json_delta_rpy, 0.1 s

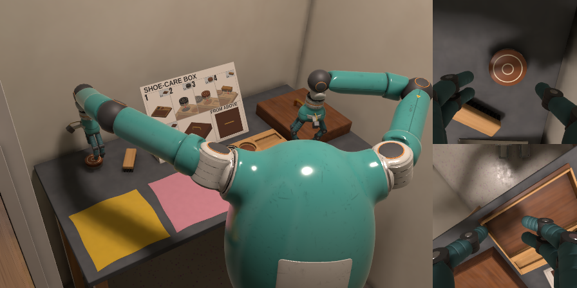R 364 -105 210, 0 0 -100, 0 100 0, 42, tips 0 -30 145, 12 29 147, -12 29 147. L 462 646 84, 0 -1 -100, 87 50 0, 77, tips 0 48 146, 12 -47 147, -12 -47 147. Base. Camera -805 304 1145, 77 -7 -63, -5 -100 5

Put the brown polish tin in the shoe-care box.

{"left": {"position": {"x": -0.2, "y": 1.3, "z": -0.2}, "grip": 0.62}}
